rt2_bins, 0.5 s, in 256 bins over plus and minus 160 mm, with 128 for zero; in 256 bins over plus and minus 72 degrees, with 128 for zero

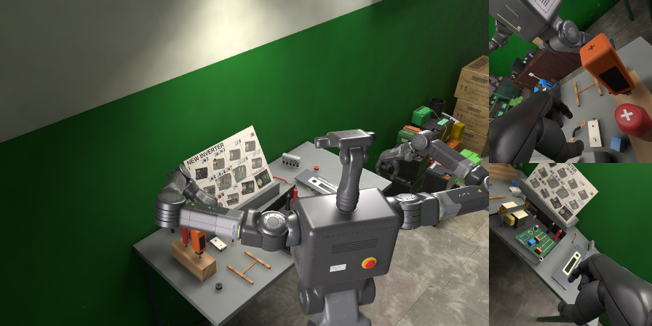R 372 -351 270, 0 0 -100, 71 71 0, 23, tips 15 21 124, 15 73 126, 7 43 74, -10 40 66, -21 40 59. L 376 383 152, 8 -12 -99, 62 79 -4, 26, tips 15 -18 124, 15 -75 126, 6 -44 74, -10 -40 66, -21 -39 59. Base. Camera -972 499 1375, 80 -16 -57, -20 -98 -1

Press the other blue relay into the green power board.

0 128 128 128 128 128 128 195 128 128 128 128 128 128 128 128 128 128 128 128 128 128 128 129 144 98 128 125 92 184 128 128 128 128 128 128 128 128 128 128 128 128 128 128 128 128 128 128
